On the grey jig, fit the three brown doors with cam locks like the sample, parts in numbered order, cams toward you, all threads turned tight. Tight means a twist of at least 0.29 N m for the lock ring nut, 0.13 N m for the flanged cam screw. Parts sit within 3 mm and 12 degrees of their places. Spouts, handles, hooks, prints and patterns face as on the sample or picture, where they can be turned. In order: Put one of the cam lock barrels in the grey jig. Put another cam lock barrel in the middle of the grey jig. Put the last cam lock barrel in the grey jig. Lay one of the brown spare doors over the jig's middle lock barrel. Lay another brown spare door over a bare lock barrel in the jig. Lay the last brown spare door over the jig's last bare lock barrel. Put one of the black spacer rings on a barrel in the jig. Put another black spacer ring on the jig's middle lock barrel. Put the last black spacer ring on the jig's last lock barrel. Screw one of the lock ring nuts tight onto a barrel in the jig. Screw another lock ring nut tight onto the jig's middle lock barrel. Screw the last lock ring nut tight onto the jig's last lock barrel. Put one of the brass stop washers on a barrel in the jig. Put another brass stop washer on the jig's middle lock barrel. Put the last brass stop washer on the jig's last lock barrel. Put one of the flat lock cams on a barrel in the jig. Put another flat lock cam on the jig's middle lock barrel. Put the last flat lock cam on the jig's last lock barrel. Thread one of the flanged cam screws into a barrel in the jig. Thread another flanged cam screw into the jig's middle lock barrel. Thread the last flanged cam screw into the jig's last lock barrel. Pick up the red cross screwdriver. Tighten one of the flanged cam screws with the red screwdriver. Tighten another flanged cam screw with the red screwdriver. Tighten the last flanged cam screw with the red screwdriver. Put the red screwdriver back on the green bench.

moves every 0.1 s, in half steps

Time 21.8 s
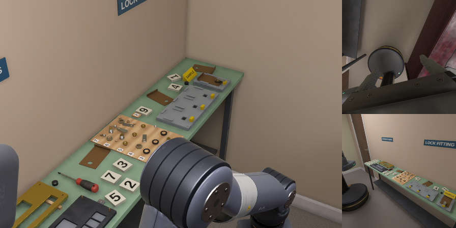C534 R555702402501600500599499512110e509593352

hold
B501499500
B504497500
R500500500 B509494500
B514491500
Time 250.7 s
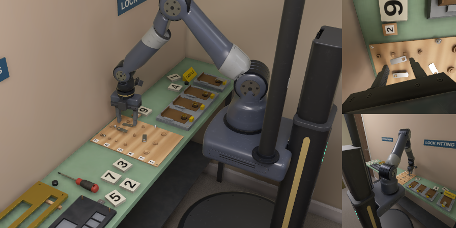C534 R462746597500600500595500470057e508617585

R503498500
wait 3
R501502502500502500500
R501504502
R501506502500502500500
R501506502500504500500
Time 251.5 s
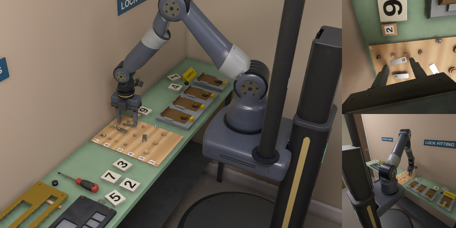C534 R462747598500600500595500469057e508618585

R501508502
R502508499
R502506499
R503506500
R501508502
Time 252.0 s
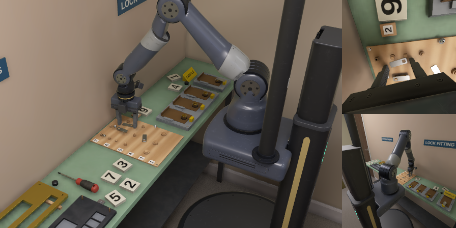C534 R462749598500600500595500468057e507619586

R503506500
R503498500
hold
hold
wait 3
R500500500500500500460
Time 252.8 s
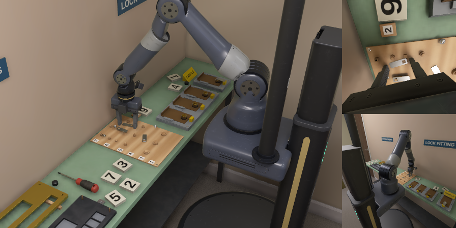C534 R462749598500600500595500468056e506619586

R500500500500500500460
R502498499500500500460
R504498499500500500490
R503498500500500500490
R501498502500500500490
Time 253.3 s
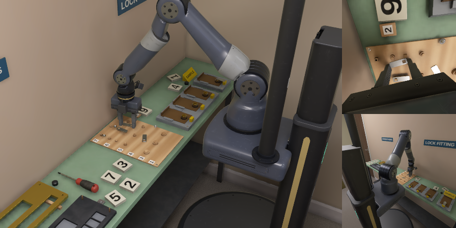C534 R462749598500600500595500468045e506620586

hold
hold
R502500499
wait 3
R503490500
R503480500500496500500
R504470502500486500500
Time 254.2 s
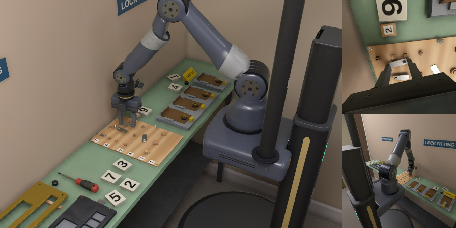C534 R462747598500600500595500469045e507618585

R508466501500472500500
R525466504498454501500
R542470507498438501500
R554476510500426500500
R563484512500418500500
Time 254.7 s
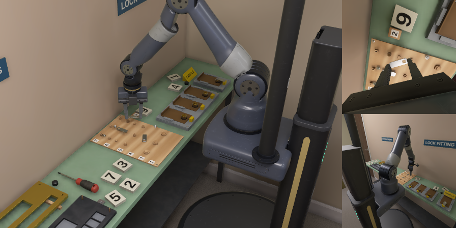C534 R470740599500600500599500516045e515611585

R567492511500416500500
R570496511499416498500
R568498513499416498500
R571500513500414500500
R567498511500416500500
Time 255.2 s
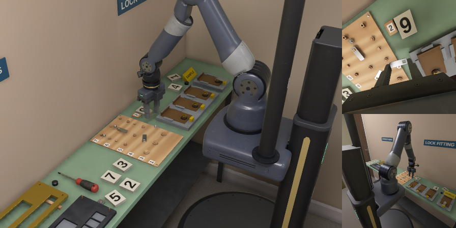C534 R488739602500600500558500581045e524605588

R570498511500414500500
R570500511500412500500
R567500511500416500500
R568498513499414498500
R568498513499414498500
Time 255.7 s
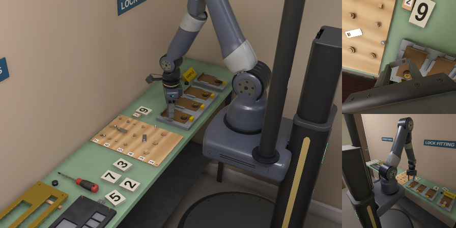C534 R507739606500600500482500598045e532601592

R563500512500416500500
R559502510500416500500
R550504508500426500500
R542506507500440500500
R528508505500458500500
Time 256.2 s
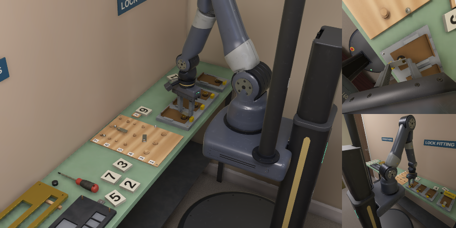C534 R521740608500600500423500563045e537599596

R514510502500474500500
R504508499500488500500
hold
hold
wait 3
R498500501
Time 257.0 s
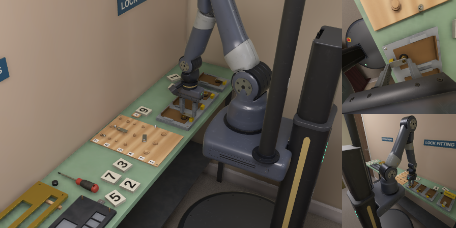C534 R523741608500600500415500553045e537600597

hold
hold
hold
R502500499501500494500
R499502498504500485500
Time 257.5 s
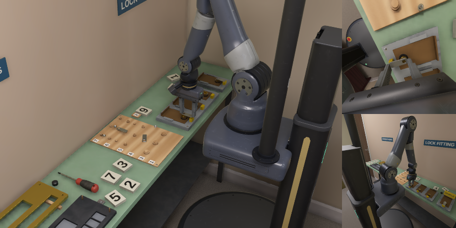C534 R523741608503600501415502553045e536600597

R497502500506500478500
R497504502506500484500
R501506502503500490500
R504504502
R506502501500500500500
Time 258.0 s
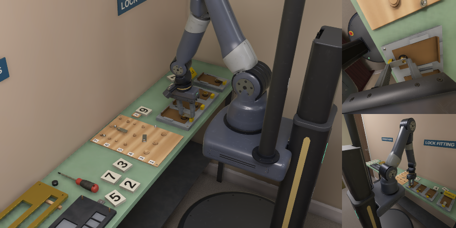C534 R522742609513599504416509554045e531602595

R508504501497500507500
R507504500495500511500
R507504500494500516500
R504506499494500519500
hold
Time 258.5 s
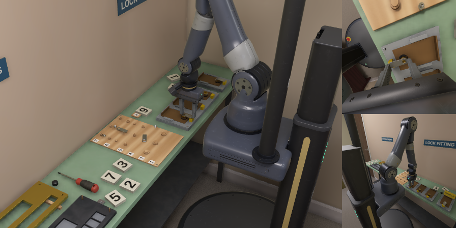C534 R523743609500600500415500553045e535601598

hold
R500504500500500500500
R500502500
hold
R500502500
hold
hold
R500500500
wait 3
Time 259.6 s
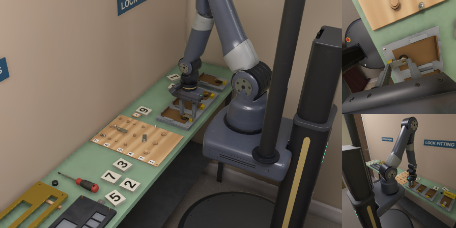C534 R523743609500600500415500553045e535601599

R500500500500500500510
hold
hold
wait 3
R502492499
R499486498498502501500
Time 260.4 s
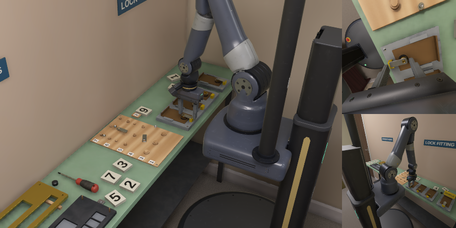C534 R523743609500600500415500553055e535601598

R493482493500514500500
R481484487500530500473
R469488478500548500500
R460492472500562500500
R454496467500574500500
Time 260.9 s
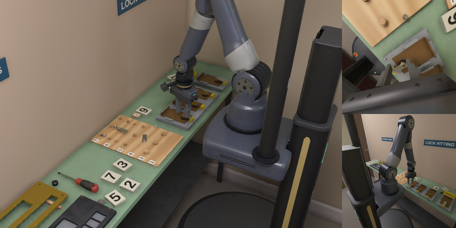C534 R517739604500600500438500578035e535599592

R452498463500582500500
R450500462500584500500
R448500461500586500500
R449498463500584500500
R449498463500586500500
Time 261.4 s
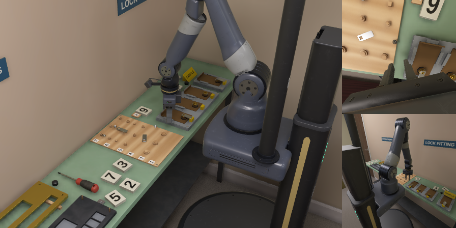C534 R502739594500600500510500599028e528600584

R449500463500584500500
R448500461501586502500
R449502463501584502500
R450504465500584500500
R453508465500586500500
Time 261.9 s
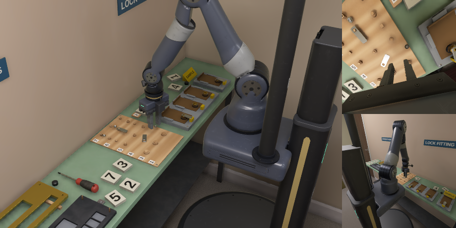C534 R488739583500600500578499562028e522604577

R458512469500584500500
R468518476501572502500
R478524484500558503500
R489522491498542501500
R496516498500528500500
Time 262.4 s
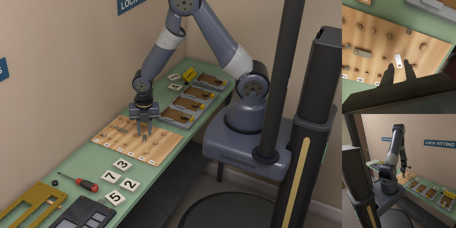C534 R480745577500600500600500507028e515609574

R500508500
hold
hold
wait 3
R504498502
hold
